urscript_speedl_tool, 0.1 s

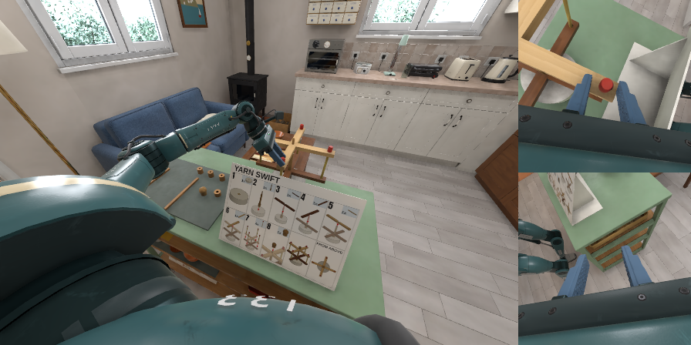R 599 275 80, -54 68 50, 69 0 73, 48. L 80 363 507, 63 77 -11, -18 0 -98, 36. Base. Head 34 40. Camera 621, 0 64 77, 100 0 0

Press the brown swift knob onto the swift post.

speedl(in_tool([0.000, 0.000, 0.000, 0.00, 0.00, 0.00]), a=5) # right
rq_move(145) # right
speedl(in_tool([0.043, 0.001, -0.051, 0.00, 0.00, 0.00]), a=5) # left
rq_move(171) # left
set_base([0.000, 0.000, 0.00])
set_head([0.00, 0.00])
